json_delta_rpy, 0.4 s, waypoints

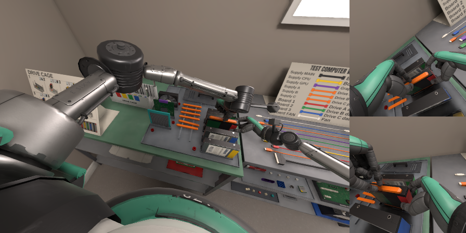R 497 -159 69, -2 77 -64, 100 2 -2, 20, tips 16 27 125, 25 62 126, 7 62 125, -10 43 56, -22 41 51. L 485 -100 143, 0 0 -100, -100 -5 0, 0, tips 15 -34 124, 17 -52 126, 6 -44 75, -10 -40 66, -21 -39 60. Base. Head 17 49. Camera 87 22 565, 61 19 -77, 28 -96 -1

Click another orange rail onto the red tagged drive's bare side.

{"right": {"position": {"x": 0.2, "y": 0.2, "z": -0.1}, "rotation": {"roll": -0.2, "pitch": 0.1, "yaw": 0.0}, "grip": 0.06, "thumb": {"thumb_x": 4.8, "thumb_y": 27.9, "thumb_z": -10.0}, "index": {"index_x": -3.7, "index_y": -16.1, "index_z": -5.9}, "middle": {"middle_x": -0.7, "middle_y": -11.2, "middle_z": -5.8}, "ring": {"ring_x": -0.1, "ring_y": -0.6, "ring_z": 0.2}, "little": {"little_x": 0.8, "little_y": -0.8, "little_z": 0.7}}, "left": {"position": {"x": 0.0, "y": 0.2, "z": -10.3}, "thumb": {"thumb_x": -0.1, "thumb_y": -6.0, "thumb_z": 0.3}, "index": {"index_x": 0.0, "index_y": 1.0, "index_z": 0.0}, "middle": {"middle_x": 0.0, "middle_y": -0.1, "middle_z": -0.2}, "ring": {"ring_x": 0.0, "ring_y": 0.0, "ring_z": 1.0}, "little": {"little_x": 0.0, "little_y": 0.0, "little_z": -1.0}}, "base": {"forward": 0.0, "left": -0.1, "turn_left": 0.0}, "head": {"pan": 0.0, "tilt": -0.1}}
